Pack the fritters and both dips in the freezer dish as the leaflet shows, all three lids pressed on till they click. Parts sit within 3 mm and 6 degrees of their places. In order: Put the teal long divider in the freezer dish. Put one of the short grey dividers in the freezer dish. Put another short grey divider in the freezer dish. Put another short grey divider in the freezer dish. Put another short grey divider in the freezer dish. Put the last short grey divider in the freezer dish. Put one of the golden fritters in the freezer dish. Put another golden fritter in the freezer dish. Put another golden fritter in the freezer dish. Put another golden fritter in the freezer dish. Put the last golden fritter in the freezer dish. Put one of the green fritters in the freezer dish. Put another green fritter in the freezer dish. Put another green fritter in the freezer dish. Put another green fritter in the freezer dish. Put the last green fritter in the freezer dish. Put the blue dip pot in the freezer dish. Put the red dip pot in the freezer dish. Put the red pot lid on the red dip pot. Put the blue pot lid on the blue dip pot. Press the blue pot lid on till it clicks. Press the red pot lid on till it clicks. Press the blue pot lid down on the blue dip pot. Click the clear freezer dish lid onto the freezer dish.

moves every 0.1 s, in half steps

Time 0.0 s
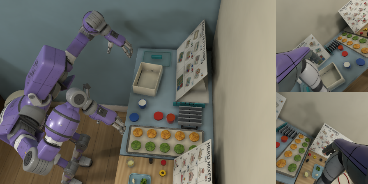C554 R449765402500600500596500471096t515488623i521606624m504606625r487607622e383752358 L454768509500600500404500529096t515512623i521394624m504394625r487393622e408773563

hold
R500496500 L500496500
R499486501e504494502 L499486501e509496495
R499474501e506486503 L499474501e513488493
R500462500e503474503 L500464500e513478491
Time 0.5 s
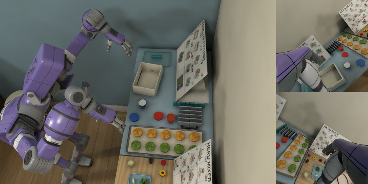C554 R449762402500600500596500471096t515488623i521606624m504606625r487607622e383751358 L454764510500600500404500529096t515512623i521394624m504394625r487393622e409771562

R499454499e503466506 L499454499e516470488
R497442500499500499500e500458508 L497442500e518462484
R499450501e498460507 L500452500499500499500e512464489
R500454500e498460507 L500454500e509464492
R500460500e497462503 L500460500e503464494
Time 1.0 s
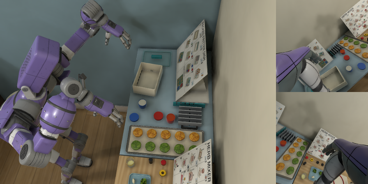C554 R448748402501600499596499471096t515488623i521606624m504606625r487607622e383741360 L454751509501600499404501529096t515512623i521394624m504394625r487393622e412762559

R500456500e496460504 L499456499e503460494
R499454501e496458504 L499454501501500499500e503460494
R499454501e496456504 L499454501e503458494
R499452501e491454502 L499454501e499456496
R500454500e491454502 L500454500e497456497
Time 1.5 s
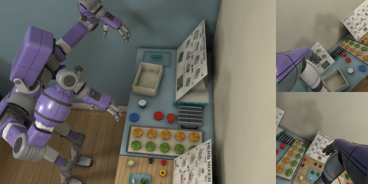C554 R448736403501600499596499471096t515488623i521606624m504606625r487607622e382729361 L454739510501600500404501529096t515512623i521394624m504394625r487393622e413752558

R500452500500500497500e490452504 L500452500e496454498
R499448501e488450505 L499450499e494452497
R497454500500500500500e490452507 L497454500e494456497
R500458500e490454509 L500458500e494458497
R500460500e488456508 L500460500e494462497
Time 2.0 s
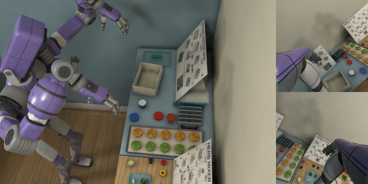C554 R448724403502600499596498471096t515488623i521606624m504606625r487607622e379717363 L453727510501600500404501529096t515512623i521394624m504394625r487393622e412740557

R501468499e490462507 L501466499e496466496
R503474497e490466507 L503472500e495472494
R504484499501500501500e487468507 L504482499501500501500e489474500
R507498499 L507496499500500503500
R506508497500500503500 L506506500
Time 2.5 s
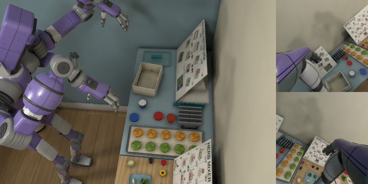C554 R449720402500600500596500471096t515488623i521606624m504606625r487607622e377708365 L454723509500600500404500529096t515512623i521394624m504394625r487393622e410733557

hold
R499492501
L497494500
hold
B505500499
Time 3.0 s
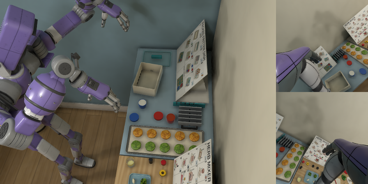C554 R449720402500600500596500471096t515488623i521606624m504606625r487607622e377709365 L454723509500600500404500529096t515512623i521394624m504394625r487393622e410733556

B516500497
B530500494
B544499491
B554499488
B560499487
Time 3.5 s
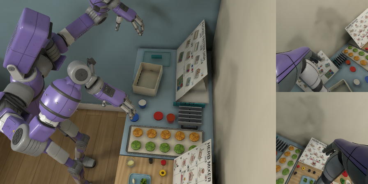C554 R466721393500600500595500469096t515488623i521606624m504606625r487607622e390709358 L475723500500600500405500532096t515512623i521394624m504394625r487393622e428733549

B564499486
B562499487
B557499488
B547500490
B537500492
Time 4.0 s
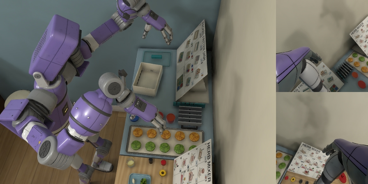C554 R492721377500600500594500465096t515488623i521606624m504606625r487607622e415709346 L505723484500600500407500536096t515512623i521394624m504394625r487393622e461733535

B522500495
hold
hold
hold
hold
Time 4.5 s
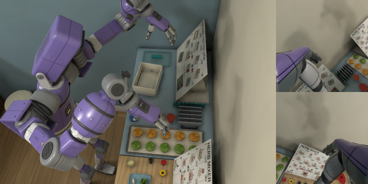C554 R493720376500600500593500464096t515488623i521606624m504606625r487607622e419709344 L507722483500600500407500537096t515512623i521394624m504394625r487393622e467733533

hold
hold
hold
hold
hold
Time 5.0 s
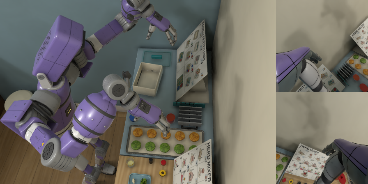C554 R494720376500600500593500464096t515488623i521606624m504606625r487607622e419709344 L507722482500600500407500537096t515512623i521394624m504394625r487393622e467733533

hold
hold
hold
Li501500500r500513502
Li502500500m501500500r501546492
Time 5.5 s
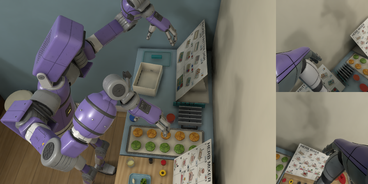C554 R494720376500600500593500464096t515488623i521606624m504606625r487607622e419709344 L507722482500600500407500537096t515512623i522395624m504394625r488403623e467733533

Li502500500m502500500r502560468
Lr502547450
Lr502519460
Lr501504480
Lr500501493
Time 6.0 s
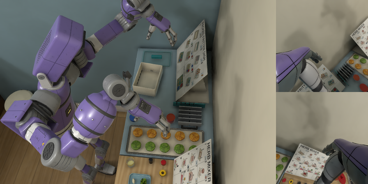C554 R494720376500600500593500464096t515488623i521606624m504606625r487607622e419709344 L508722482500600500407500536096t515512623i523394624m506394625r490461571e467733533

Lt500499500i500503501m500501500r500499495
L503500500t500494501i500508501m500507500r500499496
L506502497t500489501i500508501m500512500e497496503
L510510496t500485501i501510500m500512500e493500510
L510518496t500487500i501511500m500512500e491502511
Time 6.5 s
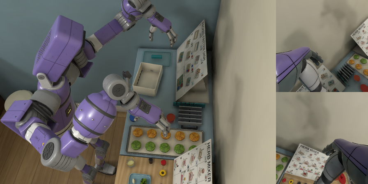C554 R494720376500600500593500464096t515488623i521606624m504606625r487607622e419709344 L509723482500600500407500536080t515501624i523405626m506405625r490460566e466733533

L513528496t500488500i500511500m500512500e488508517
L514534495t500487500i500511500m500512500e487508518
L516548496t500487500i500511500m500512500
L516552494t500489500i500511500m501512500
L519562494t500491500i500512500m501512500
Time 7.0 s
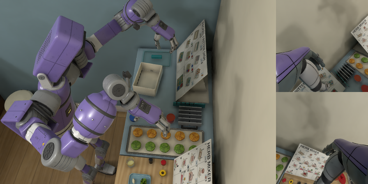C554 R494720376500600500593500464096t515488623i521606624m504606625r487607622e419709344 L513735480500600500407500537039t515480624i524425626m506427625r490460566e463736537

L519568494t500491500i500513500m500512500
L520578495500498500500t500491500i500512500m500511500
L520582492500494500500t500491500i500506500m500506500
L520588492500480500500t500496500i500504500m500503500
L521588494499460499500t500501500
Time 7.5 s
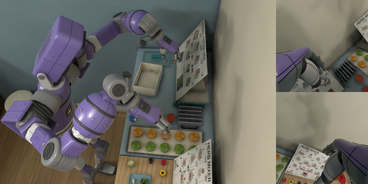C554 R494720376500600500593500464096t515488623i521606624m504606625r487607622e419709344 L518753479500600500405500531015t515469625i524438626m507439626r490460566e460743541

L521594494500446500500t500496499i499504499m500503499r500500499
L520594492500438500500t500498500i500500499m500501500r500500501
L520596492500434500500i500499500r500500501
L520592492500434500500m500499500e530528464
L520594492501434499500
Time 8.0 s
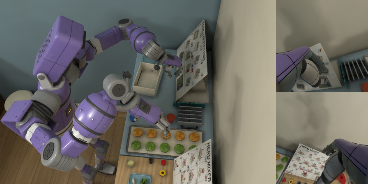C554 R494720376500600500593500464096t515488623i521606624m504606625r487607622e419709344 L523780477499600500404499472013t515467625i524439626m506440625r490460567e465750536

L520594492501432499500r500500499
L517596492500432500500
L517594492500434500500
L516598494501434499500
L517594495501436499500e522544436
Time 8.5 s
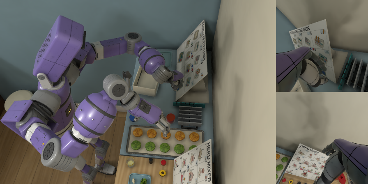C554 R494720376500600500593500464096t515488623i521606624m504606625r487607622e419709344 L528805475500600500437500422013t515467625i524439626m507439625r490460566e472762522

L514594495500436500500e518542434
L514592495500436500500
L512586495501442499500
L512574495501448499500
L506548497501464499500
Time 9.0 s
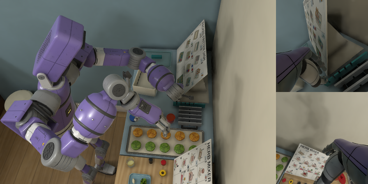C554 R494720376500600500593500464096t515488623i521606624m504606625r487607622e419709344 L531825474500600500480500402013t515467625i524439626m507439625r490460566e476773504

L501520499
hold
hold
L503518500
L506536500500502500500
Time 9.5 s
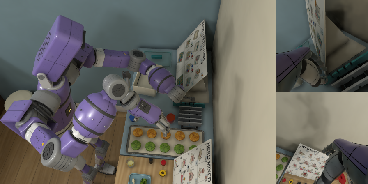C554 R494720376500600500593500464096t515488623i521606624m504606625r487607622e419709344 L532830474500600500487500401013t515467625i524439626m507439625r490460566e476775502

L503544500
L500538500
L500522500
Lt500497500i500503500m500502500
Lt500494500i500505500m500505500
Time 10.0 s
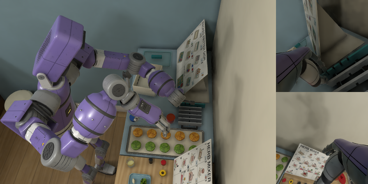C554 R494720376500600500593500464096t515488623i521606624m504606625r487607622e419709344 L532836474500600501486501401010t515466625i524441626m507441625r490460566e475778500

L500500500i500505500
Lt500495500i500506500m500505500
Lt500498500i500506500m500505500
Lt500498499i500502499m500501500
Lt501492497i499503498m499501498
